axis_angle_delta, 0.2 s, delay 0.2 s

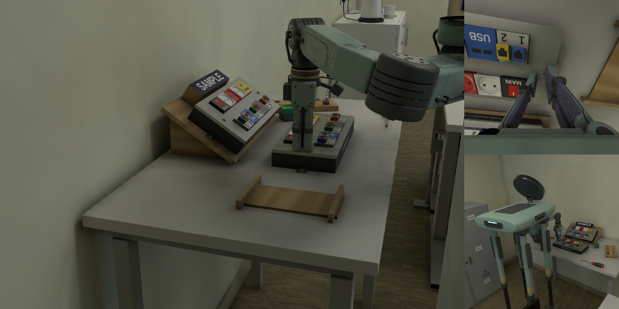R 562 2 63, 0 0 -100, 0 100 0, 17. Base. Camera 495 1167 464, 18 -92 -35, -98 -19 -1

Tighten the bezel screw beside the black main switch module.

position: -0.2 0.6 0.1; rotation: 0.00 0.00 1.00 55.7
base: 0.0 0.0 0.0
